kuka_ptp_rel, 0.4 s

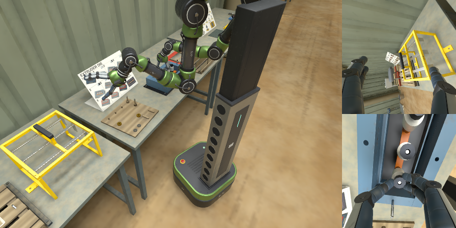R joints -27 18 73 8 -55 166, 567 40 970, -4 -3 -100, -78 -62 5, 15, tips 0 -17 145, 12 15 146, -12 15 146. L joints 68 -5 135 0 -100 0, 261 665 1245, 36 87 -34, -13 -32 -94, 126, tips 0 75 145, 12 -74 147, -12 -74 147. Torso joints 833. Base. Camera -625 867 1846, 58 -44 -68, -60 -80 1

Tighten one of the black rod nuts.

R: PTP_REL {A1 2.11, A2 1.51, A3 -2.29, A4 14.31, A5 -5.72, A6 -26.24}
R: GRIP(20.1)
R: SET_thumb({thumb_x 0.0, thumb_y -13.3, thumb_z 4.0})
R: SET_index({index_x 0.0, index_y 11.1, index_z 2.6})
R: SET_middle({middle_x 0.0, middle_y 10.3, middle_z 2.5})
L: PTP_REL {A1 -0.10, A2 0.04, A3 -0.06, A4 -0.07, A5 0.01, A6 0.07}
